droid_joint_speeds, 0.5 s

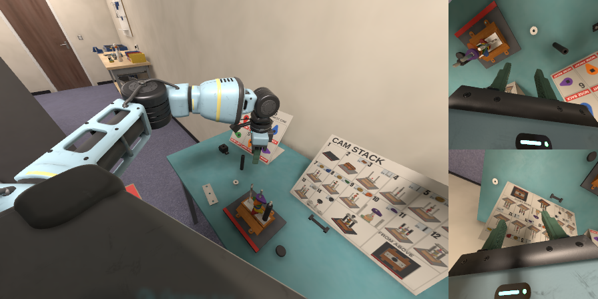R joints 121 58 -99 98 -77 98 -150, 445 -345 320, 0 0 -100, -18 98 0, 70. L joints 107 25 -100 81 99 -85 -12, 517 128 212, 0 -1 -100, 93 38 -1, 48. Torso joints 513. Base. Camera 94 39 597, 68 35 -65, 46 -89 0

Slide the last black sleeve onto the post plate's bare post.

[-0.01, 0.00, 0.00, 0.00, 0.00, 0.00, 0.00, 0.37, -0.26, -0.20, -0.07, -1.01, -0.01, 0.13, 0.34, 0.53, 0.002, 0.000, 0.000, 0.000]
